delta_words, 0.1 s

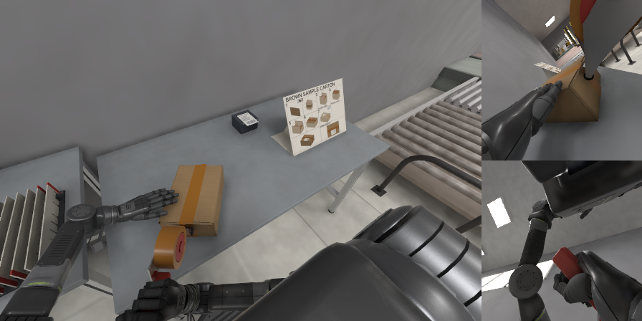R -246 496 47, -92 -38 -8, 39 -91 -15, 0, tips 27 52 114, 21 44 91, 6 33 77, -8 26 73, -19 25 71. L -304 653 339, 37 90 23, -78 44 -45, 30, tips 56 -103 74, 27 -144 97, 4 -153 102, -18 -145 98, -40 -123 85. Base. Head -32 46. Camera 701, 0 72 69, 100 0 0

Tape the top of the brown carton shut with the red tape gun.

R away 3 tipaway 3 tipright 1t503514492i499493494m500499495r500500498l500501496 L left 1 down 8 near 3 tipnear 1 tipleft 2 close 15t500500500i501505504m500507508r500504504l501500500 B500500500 E501500
